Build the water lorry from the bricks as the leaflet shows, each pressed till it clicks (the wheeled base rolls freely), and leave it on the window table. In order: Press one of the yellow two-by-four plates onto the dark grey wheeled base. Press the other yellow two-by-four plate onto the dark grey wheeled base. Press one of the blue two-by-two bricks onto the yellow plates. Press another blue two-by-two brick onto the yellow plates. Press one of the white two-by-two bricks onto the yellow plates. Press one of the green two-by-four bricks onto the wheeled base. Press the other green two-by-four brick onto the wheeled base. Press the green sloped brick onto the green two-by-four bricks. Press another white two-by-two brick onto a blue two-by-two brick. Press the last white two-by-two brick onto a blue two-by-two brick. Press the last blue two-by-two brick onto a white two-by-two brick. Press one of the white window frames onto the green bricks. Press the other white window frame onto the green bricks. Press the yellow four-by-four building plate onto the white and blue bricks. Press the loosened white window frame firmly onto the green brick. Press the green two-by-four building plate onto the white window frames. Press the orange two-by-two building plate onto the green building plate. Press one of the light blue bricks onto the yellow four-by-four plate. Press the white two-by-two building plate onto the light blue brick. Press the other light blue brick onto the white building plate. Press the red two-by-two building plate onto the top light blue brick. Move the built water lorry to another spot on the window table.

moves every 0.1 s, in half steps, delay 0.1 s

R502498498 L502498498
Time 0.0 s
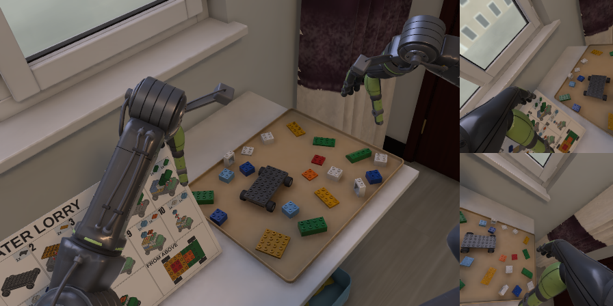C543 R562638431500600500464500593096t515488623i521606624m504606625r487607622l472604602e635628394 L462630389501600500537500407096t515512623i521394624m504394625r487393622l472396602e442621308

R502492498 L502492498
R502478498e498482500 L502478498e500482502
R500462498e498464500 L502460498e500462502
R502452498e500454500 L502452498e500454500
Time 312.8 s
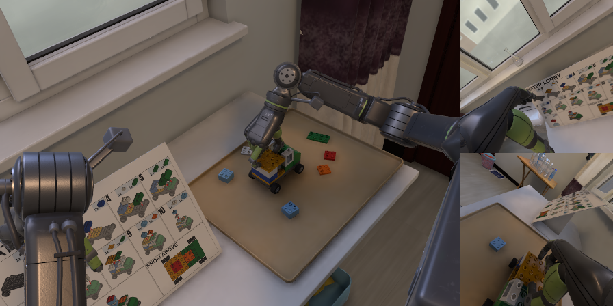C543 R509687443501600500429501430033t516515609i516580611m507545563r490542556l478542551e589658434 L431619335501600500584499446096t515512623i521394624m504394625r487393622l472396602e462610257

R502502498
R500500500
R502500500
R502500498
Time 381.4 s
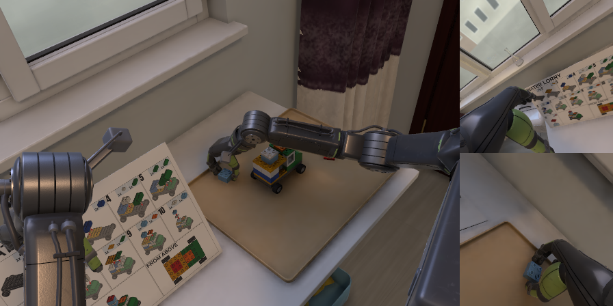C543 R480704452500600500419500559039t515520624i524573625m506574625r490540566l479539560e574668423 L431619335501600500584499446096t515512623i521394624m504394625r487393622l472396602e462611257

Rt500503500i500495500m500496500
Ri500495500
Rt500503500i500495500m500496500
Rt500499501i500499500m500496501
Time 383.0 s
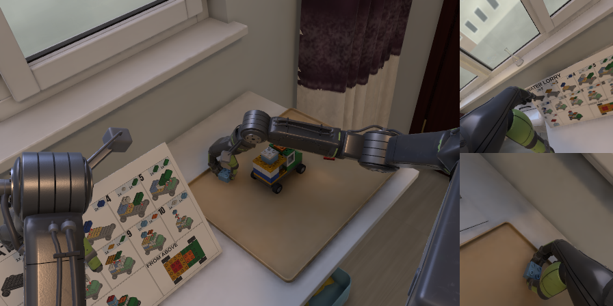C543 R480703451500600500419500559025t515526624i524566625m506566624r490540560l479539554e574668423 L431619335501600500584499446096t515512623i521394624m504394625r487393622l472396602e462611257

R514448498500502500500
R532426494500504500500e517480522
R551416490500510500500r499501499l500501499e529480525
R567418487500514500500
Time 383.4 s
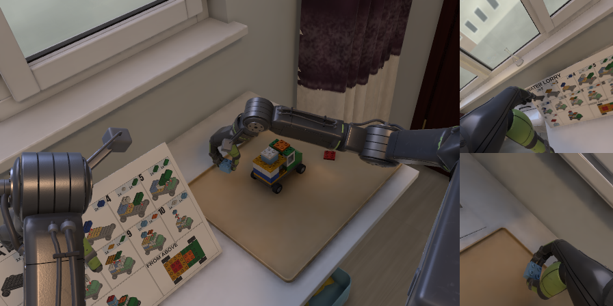C543 R483692451500600500420500560025t515526624i524566625m506566624r491541557l479539552e576665426 L431619335501600500584499446096t515512623i521394624m504394625r487393622l472396602e462611257

R577428483500516498500
R583434483500518498500r500501499l500501499
R583450483498516498500
R577474483498512500500
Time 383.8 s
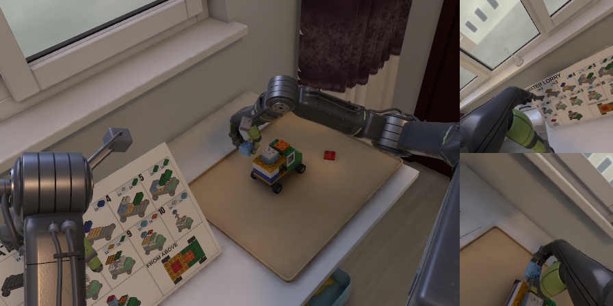C543 R499675448500600501428499569025t515526624i524566625m506566624r490541557l479540552e585662431 L431619334501600500584499446096t515512623i521394624m504394625r487393622l472396602e462610257

R557496488
R528512495500502498500
R508514499
hold
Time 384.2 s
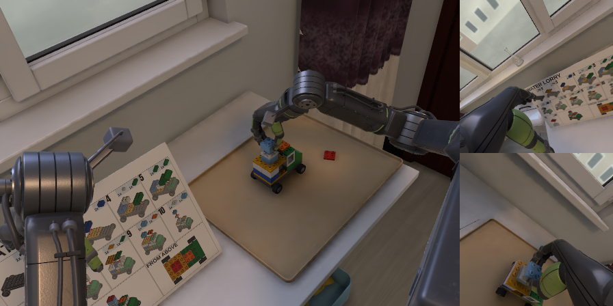C543 R511673445499600500432499573025t515526624i524566625m506566624r490542556l478541551e594663432 L431619335501600500584500446096t515512623i521394624m504394625r487393622l472396602e462610257

hold
R502498498
hold
hold
R502500498498504502500
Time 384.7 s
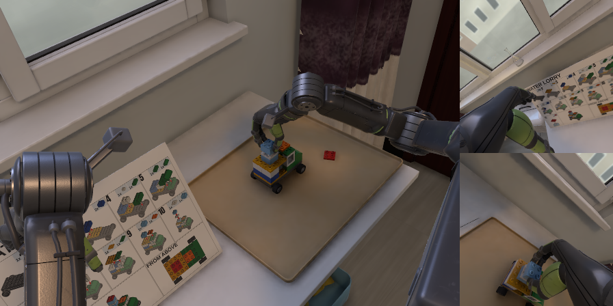C543 R511674445500600500432500573025t515526624i524566625m506566624r490542556l478541551e594663432 L431619335501600500584499446096t515512623i521394624m504394625r487393622l472396602e462610257

R502502498498506504500
R502502500
R502502502500502502500
R502504502
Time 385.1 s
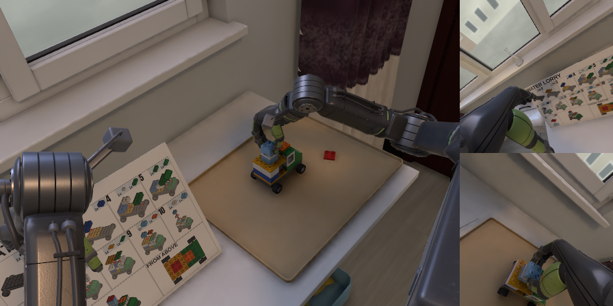C543 R511675445498600499434499575025t515526624i524566625m506566624r490542556l478541551e595664431 L431619335501600500584499446096t515512623i521394624m504394625r487393622l472396602e462610257

R502504502500500500500
R502500500500492500500
R502500498500490500500
R502500498500506500500
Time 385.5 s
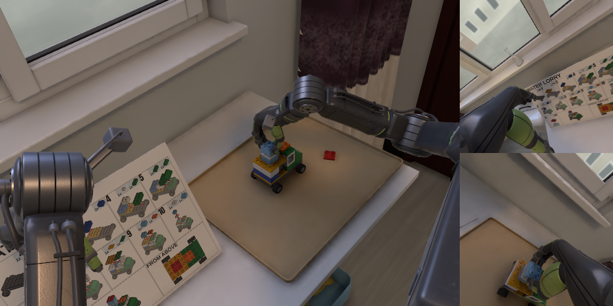C543 R511676445498600499432499574025t515526624i524566625m506566624r490542556l478541551e596664431 L431619335501600500584499446096t515512623i521394624m504394625r487393622l472396602e462610257

R500502500500520500500
R500510498498512498500
R500518500496494496500
R500526500495490494500
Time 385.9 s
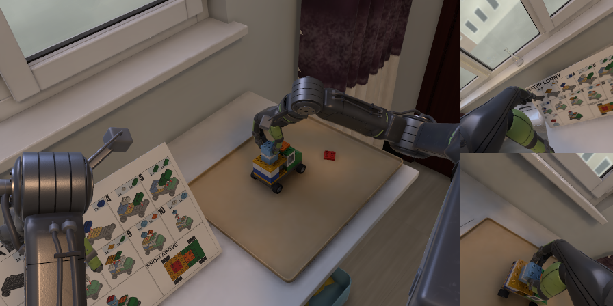C543 R510676445498600499438499578025t514525624i524565625m506566624r490542556l478541551e594665430 L431619334501600500584500446096t515512623i521394624m504394625r487393622l472396602e462610257

R502528502496496496500
R504528500496500500500
R506528499498500504500
R504528498504500498500
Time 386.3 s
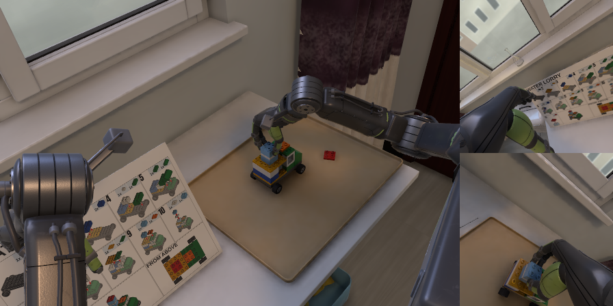C543 R510677445498600497435501576025t514524624i524564625m506565623r490542556l478541551e595665430 L431618334501600501584500446096t515512623i521394624m504394625r487393622l472396602e462610257

R504526498507500491500
R504514498
R504502500498500498500
R504500500496500502500
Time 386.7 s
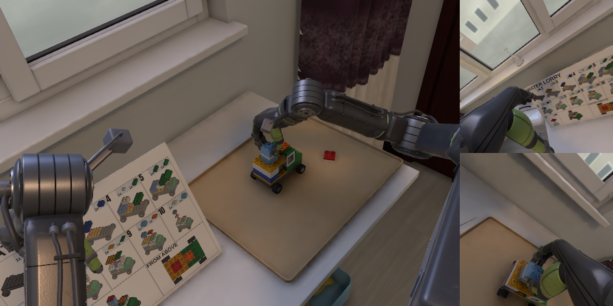C543 R510677445499600501435498576025t514525624i524564625m506565624r490542556l478541551e595665430 L431619334501600500584500446096t515512623i521394624m504394625r487393622l472396602e462611257

hold
hold
hold
hold
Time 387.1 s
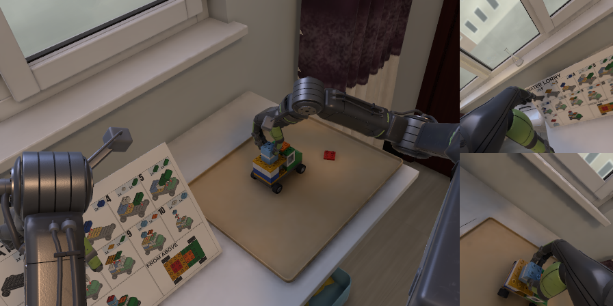C543 R510677446498600499435499576025t514525624i524564625m506566624r490542556l478541551e595665430 L431619335501600500584499446096t515512623i521394624m504394625r487393622l472396602e462610257

hold
hold
R504500498t503528491i497487496m500488496r500501500l500501500
R504498498t501510498i499495499m500496499l500501500
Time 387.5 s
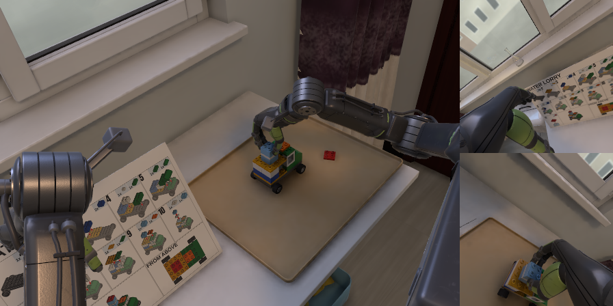C543 R510677445498600499435499576025t514525624i524564625m506566624r490542556l478541551e595665430 L431619335501600500584499446096t515512623i521394624m504394625r487393622l472396602e462610257

Rt500499500i500501500m500501500r500499500l500499500
Rt500497500i501503500m500503500r500499500l500499500
Rt500495500i501505500m500505500
R502496500t501494500i500508500m500508500r500500503l501499503
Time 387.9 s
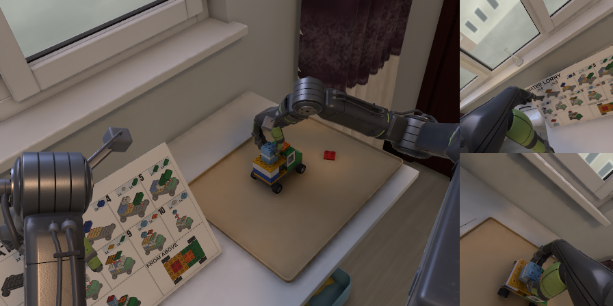C543 R511677445498600499435499576031t514522624i524568625m506568625r490541556l478541551e595665430 L431619335501600500584499446096t515512623i521394624m504394625r487393622l472396602e462610257

R502484500t501497500r500499504
R500472500i499504500m500502500r500499507l501499506
R500468498t500501500i499500500m500499501
R502470498r500500504
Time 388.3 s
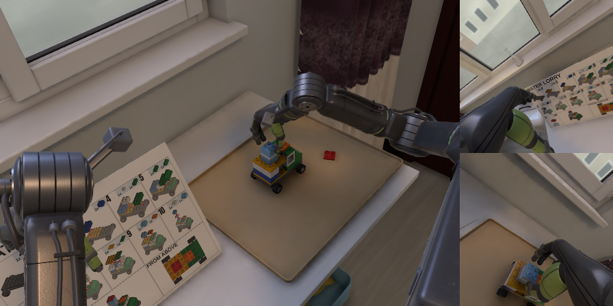C543 R510673445498600499435499576041t515518624i524574625m506575625r490540561l479539556e594664431 L431619335501600500584499446096t515512623i521394624m504394625r487393622l472396602e462610257

R502482500l500500502
Rt500501500r500500502l500500502
R502498500r500500502
hold
Ri500501500
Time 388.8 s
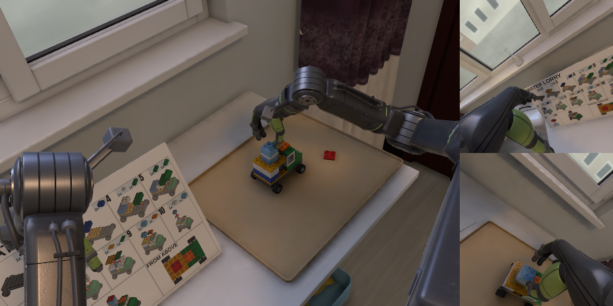C543 R511670445498600499435499576039t515520624i524573625m506573626r490540566l478539559e593662432 L431619335501600500584499446096t515512623i521394624m504394625r487393622l472396602e462610257

Rt500497501i500505501m500496498
Rt500487502i497516502m499483487
Rt500476501i496522501m499473469
Rt501474499i495525498m500477460
Rt500480497i494518496m501487466
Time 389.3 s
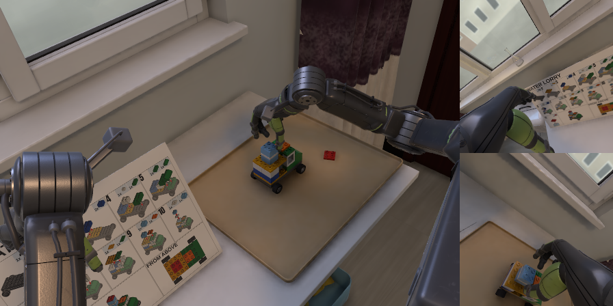C543 R511670445498600499435499576050t515508626i521588627m505556612r490540566l478539559e593662432 L431619335501600500584499446096t515512623i521394624m504394625r487393622l472396602e462610257

Rm501496482
Rm501498493
Rm500500494
R504498500t500505501i499495501
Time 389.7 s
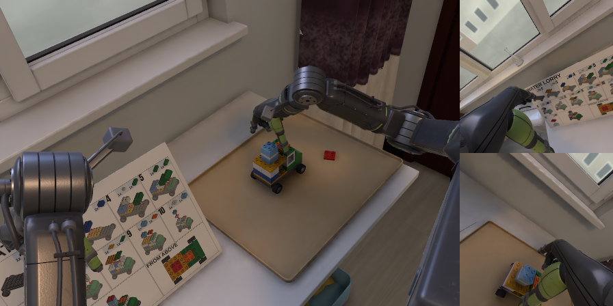C543 R511670445498600499435499576070t515488623i516604624m506543579r490540566l478539559e593662432 L431619335501600500584499446096t515512623i521394624m504394625r487393622l472396602e462610257

R513500505500502500500t500511501i499488501
R525506509500508500500t500514501i500488501e525496505
R544518517500518500500t500512498
R559532524500528498500t500511493i500492491
